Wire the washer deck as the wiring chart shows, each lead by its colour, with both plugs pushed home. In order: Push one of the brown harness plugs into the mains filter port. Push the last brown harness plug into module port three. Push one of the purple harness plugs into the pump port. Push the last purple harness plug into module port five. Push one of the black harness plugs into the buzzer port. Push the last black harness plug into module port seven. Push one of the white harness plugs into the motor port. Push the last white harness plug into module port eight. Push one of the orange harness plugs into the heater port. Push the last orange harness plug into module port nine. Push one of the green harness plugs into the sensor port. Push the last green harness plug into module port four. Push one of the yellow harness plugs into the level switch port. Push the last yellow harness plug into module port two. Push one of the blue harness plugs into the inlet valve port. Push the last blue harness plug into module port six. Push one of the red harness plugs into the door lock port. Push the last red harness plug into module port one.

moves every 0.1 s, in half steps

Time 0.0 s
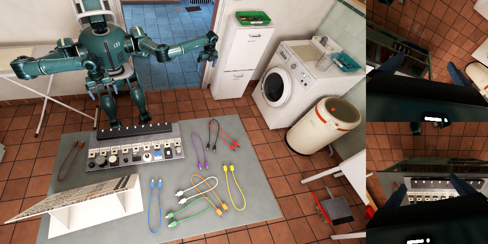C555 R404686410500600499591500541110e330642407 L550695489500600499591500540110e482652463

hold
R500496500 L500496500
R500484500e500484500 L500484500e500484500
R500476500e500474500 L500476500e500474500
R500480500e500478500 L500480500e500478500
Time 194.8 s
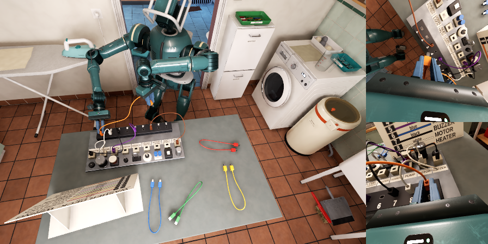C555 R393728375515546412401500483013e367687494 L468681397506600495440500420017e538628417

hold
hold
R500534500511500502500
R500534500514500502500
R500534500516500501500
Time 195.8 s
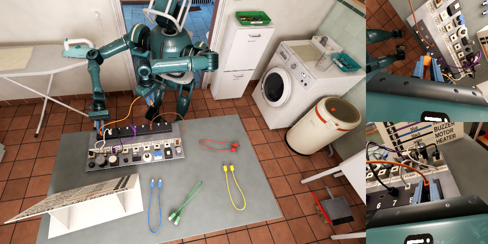C555 R393729375515543411401500483013e367688494 L468681397506600495440500420017e538628417

R500532500502500499500
R500532500510500500500
R500532500514500502500
R500532500514502502500
hold
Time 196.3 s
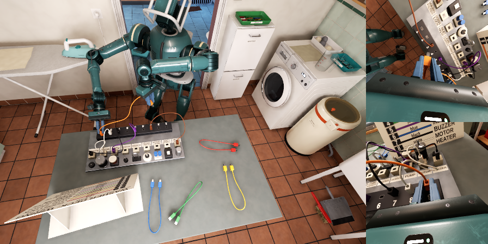C555 R393729375515545412401500483013e367688494 L468681397506600495440500420017e538628417

hold
R501524502
R501516502
R501508502508500501500
R501500502e498476494
R501498502e498478494
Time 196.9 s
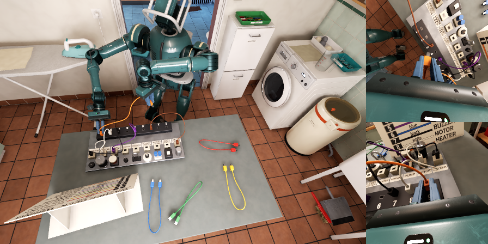C555 R393729375515547413401500483013e366685494 L468682397506600495440500420017e538628417

Re499490498
hold
hold
R500506503
R500514503502500499500
R500520503
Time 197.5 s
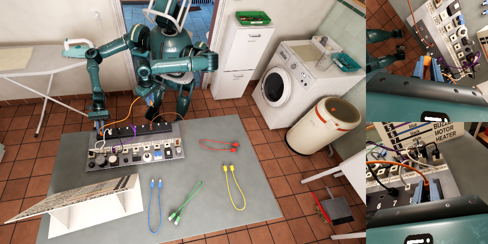C555 R393729375515547413401500483013e367685493 L468681397506600495440500420017e538628417

R500526503
hold
hold
R500518503
R500510503
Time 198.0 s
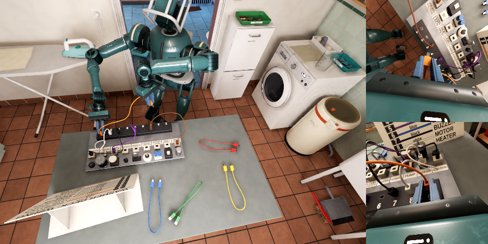C555 R393729375515546413401500483013e367686494 L468682397506600495440500420017e538628417

R501508502
hold
hold
R500508503503500500515
hold
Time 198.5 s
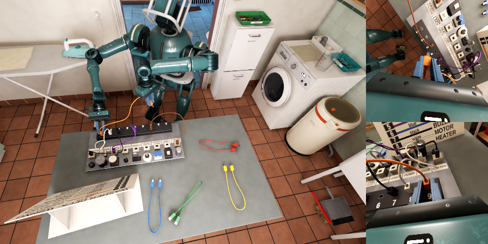C555 R393730376515548413401500483023e367686493 L468682397506600495440500420017e538628417

hold
hold
R501496504
R498490514
R496476528
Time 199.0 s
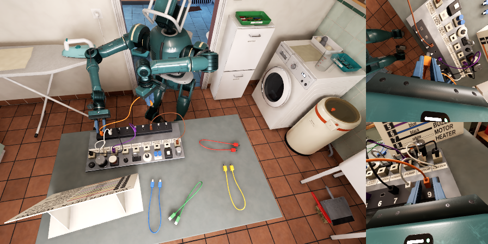C555 R392728378515548414401500483028e366685495 L468682397506600495440500420017e538628417

R494462542 L499500498501498502500
R497444547 L493500488504490509500
R503428545499498498500 L486498471509476518500
R515418541498496497500e481456541 L480498455513464528500
R525414544496494495500 L474494445513456535500
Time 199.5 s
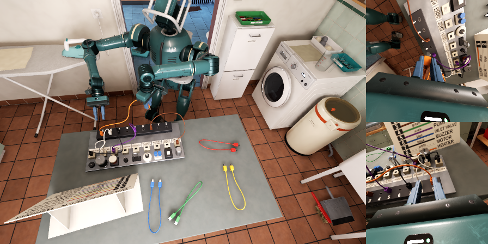C555 R394710390517546413402501482028e360678506 L464681390491600503458498409017e540631415

R536428553496492495500 L474492435511452539500
R544452567498486497500 L476490426508452541500
R544470577502484499500 L476496416505452541500
R538478586504486502500 L477504408505450541500
R527482582506488505500 L482520411504456539500
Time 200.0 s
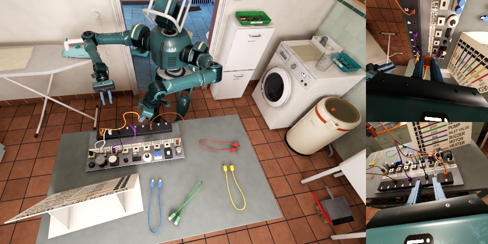C555 R404699410526547416404502471028e357672521 L457681368454589497503499400017e545639411

R514482564506492505500 L486538426501466532500
R504484539505496504500e498484528 L491558450498478521500
R500492517e499488513 L495576476500490510500
L499586496500498503500
L500590500
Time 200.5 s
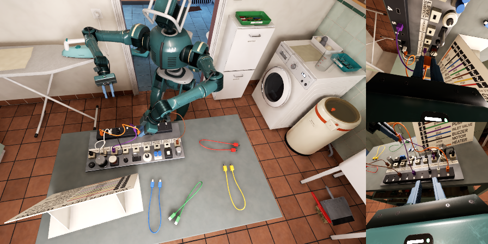C555 R405696417527550418405500469028e357669529 L456699359444582491517500401017e548650408

L500592503
L500590500
L496582501
L489568498
L475550496
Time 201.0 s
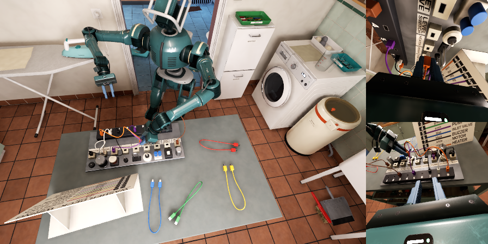C555 R405696417527550418405500469028e357669529 L454720359444582491517500401017e547660406

L461528494
L458512494
L468504494
L482502496
L492500499
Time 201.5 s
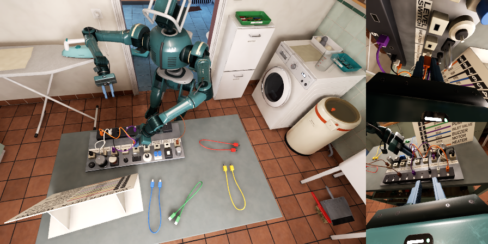C555 R405696417527550418405500469028e357669529 L446723357444582491517500401017e538663405

hold
hold
hold
L508514504
L513528508500502500500
L508532504
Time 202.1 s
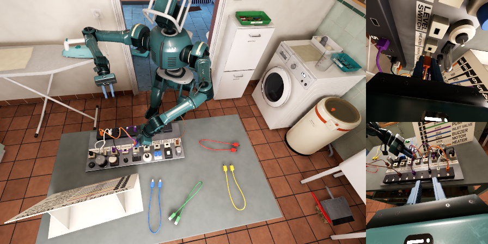C555 R405696417527550418405500469028e357669529 L447726358444582491516500401017e539664405

L498526497
L486512488
L479504485
L479500485
L486500488
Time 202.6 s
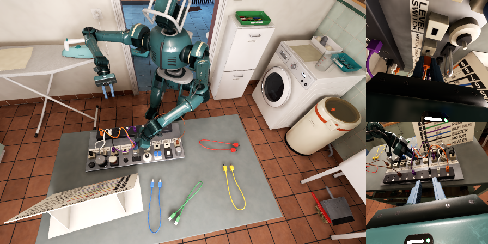C555 R405696417527550418405500469028e357669529 L444729356444582491516500401017e534668405

L503498500
L517498513
L517496513
hold
hold
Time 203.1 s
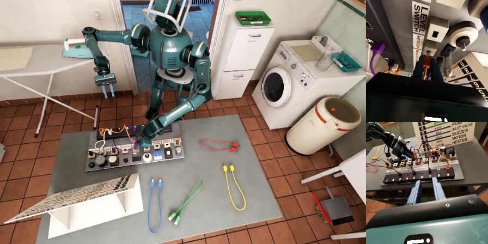C555 R406696417527550418405500469028e357669529 L446728357443582491516500401017e537667405

hold
L500506500
L500514500
L497516500
L498514501
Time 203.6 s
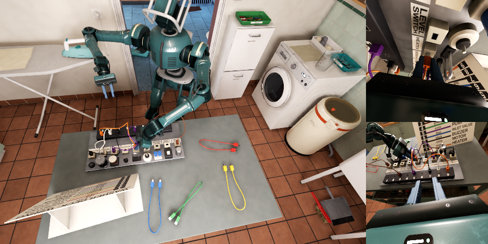C555 R405696417527550418405500469028e357669529 L446730357443582491516500401017e536668405

L498514501
hold
hold
hold
L498514501
L500520500
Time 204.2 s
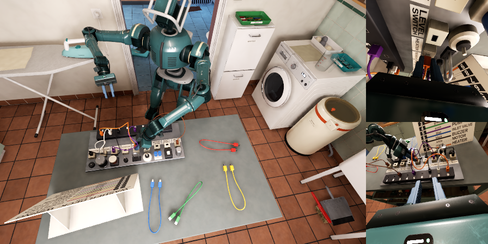C555 R406696417527550418405500469028e357669529 L446731357443582491516500401017e536668405

L500526500
L500532500
hold
L500524500
hold
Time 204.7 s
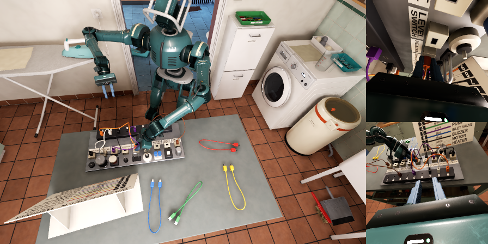C555 R406696417527550418405500469028e357669529 L446733357442581491516500401017e536670405

hold
hold
hold
hold
hold
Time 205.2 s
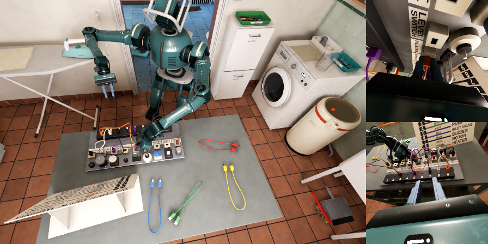C555 R406696417527550418405500469028e357669529 L446733357442581491516500401017e536670405

hold
L500516500
L500510500
R499502498 L500502500
L500496500
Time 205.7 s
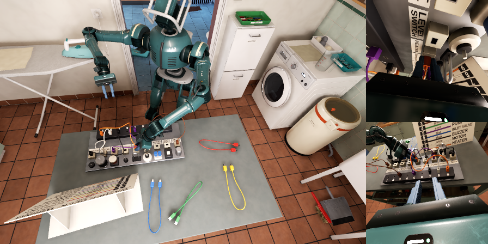C555 R405697417527550418405500469028e357670529 L446733357443582491516500401017e536669405

hold
hold
L500496500499500498513
hold
L501498502500500500500
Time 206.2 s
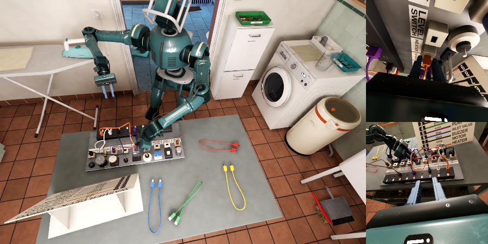C555 R405696417527550418405500469028e357669529 L446732357444582491516500401026e536669405

hold
L504496499
L508484501
L514466502
L520446503
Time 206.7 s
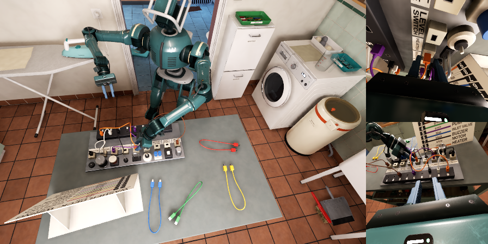C555 R405697417527550418405500469028e357669529 L447728357444582491516500401030e538666405

L517424503
L510406503
L504394502e506442508
L500388500
L501390502502502499500
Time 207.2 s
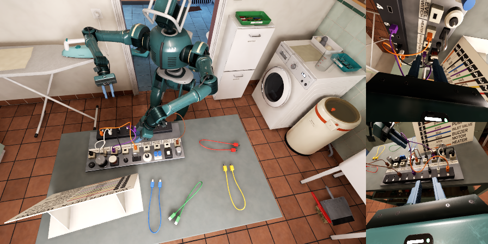C555 R405697417527550418405500469028e357669529 L450703357444582491516500401030e542653407

L506400508499508496500
L518418521496520488510
L531444542495534479500
L539464553493546473500
L543476555489554468500
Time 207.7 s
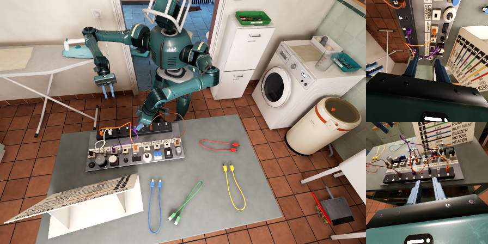C555 R405697417527550418405500469028e357669529 L455684364452588498497496400040e542643410

L541484552486556468500
L537488550483556470500
L532490544482558471500
L527492540480558473500
L523494535479558475500
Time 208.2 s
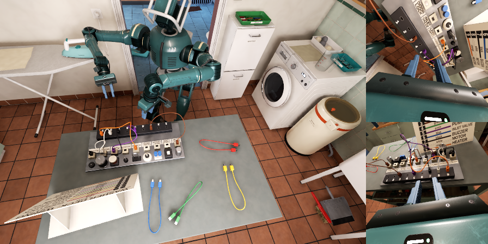C555 R405697417527550418405500469028e357669529 L466680378481598500440489421040e542636412

L522494531478556477500
L523492528476556478500
L525490524476556481500
L527488520474556482500
L530484518471556481500e533478518
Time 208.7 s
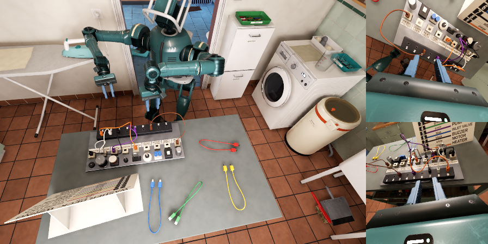C555 R405697417527550418405501469028e357669529 L473677385496598483407491465040e547631415

L533480518471556484500e541478519
L536478516469554485500
L533480511472546488500
L525484507480534493500
L514490505489520495500
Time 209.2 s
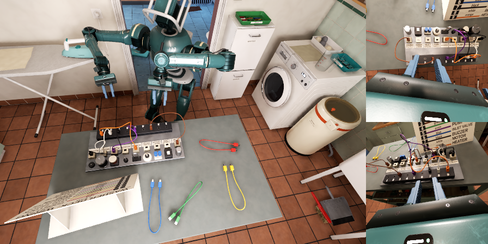C555 R405697417527550418405500469028e357669529 L481672388495591460401499511040e559628420

L504496502496508498500
hold
hold
hold
B500500502
B501500508
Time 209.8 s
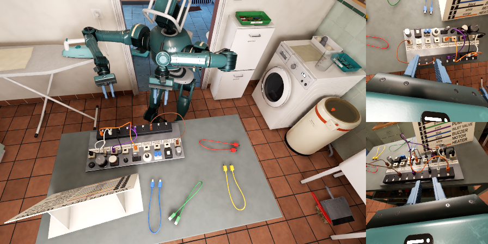C555 R406697417528550418405500468028e357669529 L482672389494591458401500514040e560628420

B503500516
B504500525
B505500533
B507500541
B508499548
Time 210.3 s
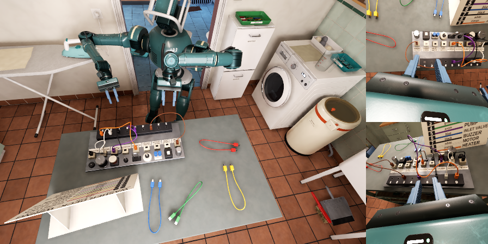C555 R415696406536550421409500459028e355669513 L494672386499591458400500504040e568628425

B509499555
B510499561
B511500567
B512500572
B512500576
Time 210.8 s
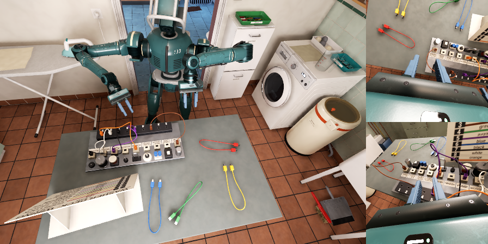C555 R438697388551550430419501441028e358669475 L519672385507591458401500483040e586628441

B513500579
B513500581
B513499582
B513499582
B514500582
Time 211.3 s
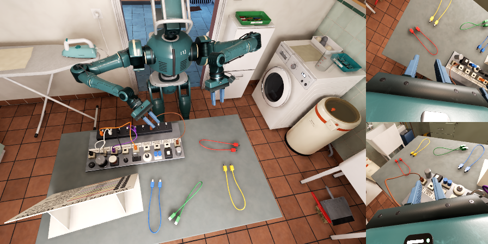C555 R480697370571550451443501418028e374669430 L558672394520591463412500452040e602628466

B514500581
B513500579
B512499576
B511499572
B511500567
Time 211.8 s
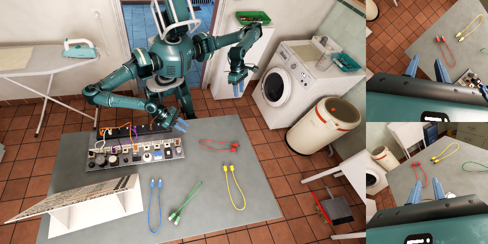C555 R521697367582550474469501405028e401669394 L588672412530591471430500429040e609628493

B510500562
B509500555
B508499548
B507499541
L500500500 B505500534
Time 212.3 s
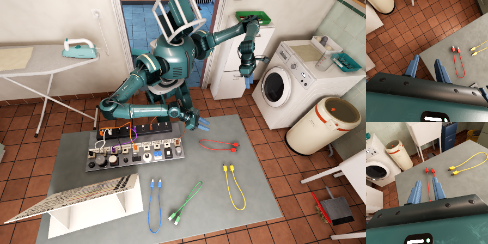C555 R548697371586550491489500401028e426669374 L605672429535591477445500416040e610628513

B504500525
B503500516
B501500508
hold
hold
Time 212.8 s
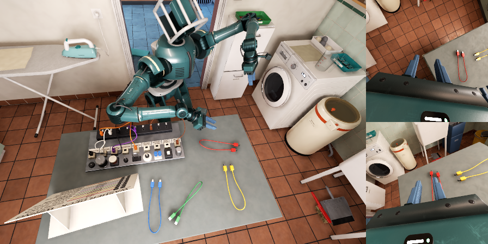C555 R555697374586550495494500400028e433669369 L610672434537591479450500413040e609628518

hold
hold
R495504479500510500512
R489508454501524502500
R481514420502540503500
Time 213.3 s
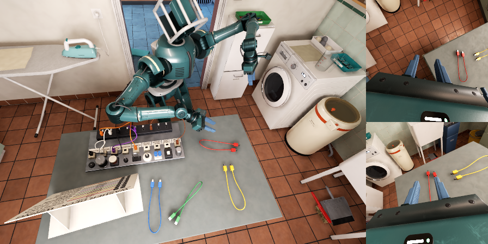C555 R554697369586551488486501401040e432670370 L610672434537591479450500413040e609628518

R474516393502554503500
R470518381504562502500
R467514380504564502500
R465514382502564503500e520500490
R464512383502564503500
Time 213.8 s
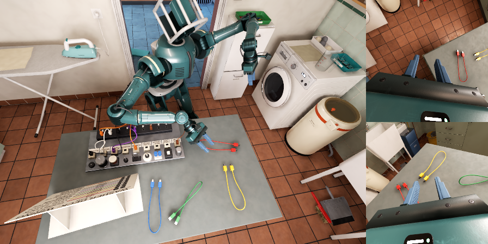C555 R545702338566553448436503423040e434672369 L610672434537591479450500413040e609628518

R462512387501564502500
R458516392501564502500
R454522393501564502500
R449528396502564503500e551508488
R443540403502562503500e552508489
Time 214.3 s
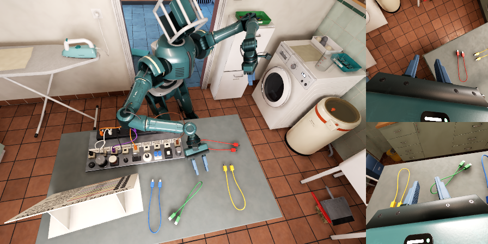C555 R533706309525555421404503472040e446674366 L610672434537591479450500413040e609628518

R438552409502560503500e553512491
R434564417501556504500
R433568425501552504500
R433576435502548503500
R436576443502542503500
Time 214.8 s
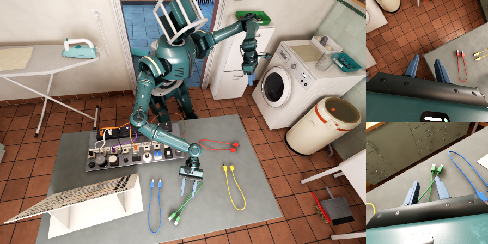C555 R515723287482557420402501522040e459680364 L610672434537591479450500413040e609628518

R450562459501532502500
R468542474503520500500
R485520486503510500500
hold
hold
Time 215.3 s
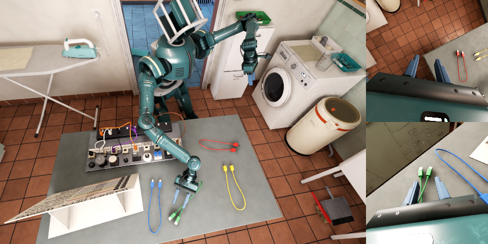C555 R507733281468558425408500539040e466684365 L610672434537591479450500413040e609628518

hold
R495516484500500500486
R491530467500502500500
R490536465
R487530472499502498500
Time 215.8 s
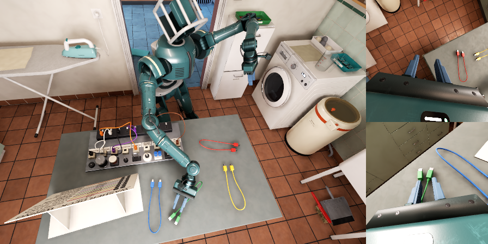C555 R506737276467558425408500540026e471687366 L610672434537591479450500413040e609628518

R485524479
R484518482
R481510481
R479508481
R480512483501500502500
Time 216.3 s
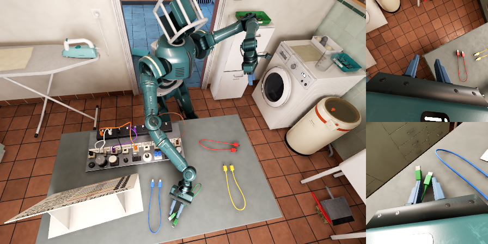C555 R502741270468557425408501540026e473689367 L610672434537591479450500413040e609628518

R485514489
hold
hold
hold
hold
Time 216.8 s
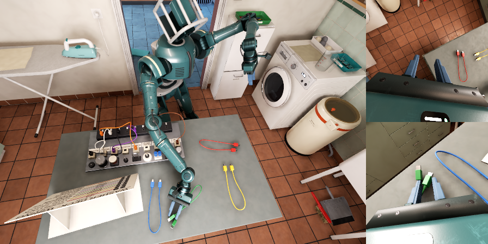C555 R501741269468557424408501539026e473689367 L610672435537591479450500413040e609628518

R488508494
R486506488
R486504488
R491502492
R491504494
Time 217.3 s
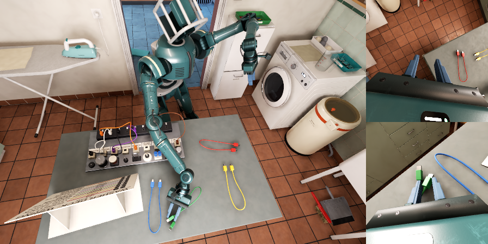C555 R499741267468557425408501540026e475689367 L610672434537591479450500413040e609628518

hold
R497504500
hold
hold
hold
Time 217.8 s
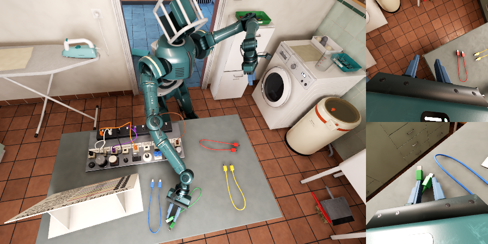C555 R499741267468557425408500540026e475689367 L610672434537591479450500413040e609628518

R497504500500500500474
hold
hold
hold
hold
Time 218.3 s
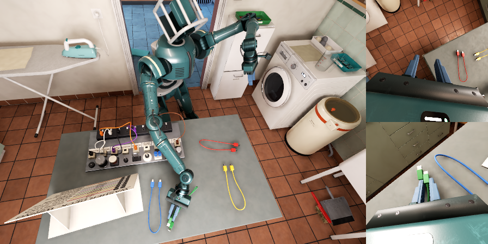C555 R499741267468557424408501540013e474689367 L610672434537591479450500413040e609628518

hold
hold
R497492500
R497476500501502502500 L498502497500502500500
R498444497501502504500 L484508482498508497500
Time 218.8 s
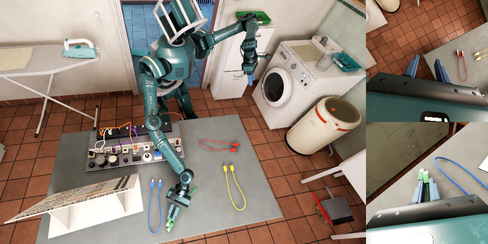C555 R498737267467557425409500540013e474688367 L609672434537591479449500414040e609628518

R498414497499502508500 L466516460492518493503
R496392498499504513500 L444526430487534489500
R497380500502506516500 L421536406483546487500
R505376511506508515500 L412544396481550487500e494508435
R513378525508510511500 L409546396476554488500e493516433
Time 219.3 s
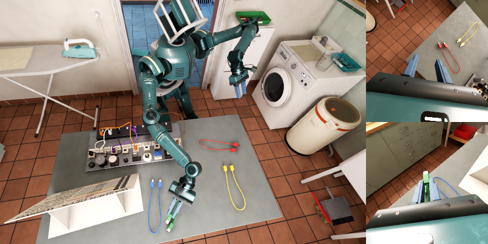C555 R498707268457555429411488545013e473675365 L591681412533582454422496438043e608630506

R518380539511512502500 L407550397475556489500e496528434
R518384549515514494500 L407556400475554489500e495538432
R515388551518512487500 L407560404472552488500e494548430
R509392550519510481500 L410564407470552490500e494560430
R499392546519508476500 L411570412470550490500e494576430
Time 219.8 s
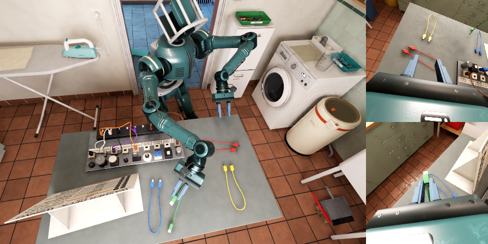C555 R502676281457569442415490551013e476659366 L566697386510564424401496483043e606641487

R494396542519506471500 L414572417470546490500e489588431
R505414544515502474500 L429562433474536492500e488580447
R521434546512498479500 L449544451481526494500e492570466
R545458554507494490500 L474524475489514498500e494540482
R561476559502490496500 L493510490494506499500e499514496
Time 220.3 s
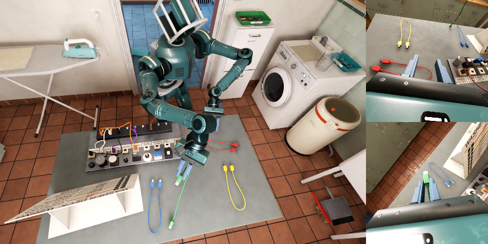C555 R508658294472582450413500549013e476648368 L551708372493550414400500508043e603658474

R570486562500490500500 Le500504500
R570488562502490499500
R573490563502490499500e521486509
R572488564500490500500e523474511
R572488564501490502500e527470517
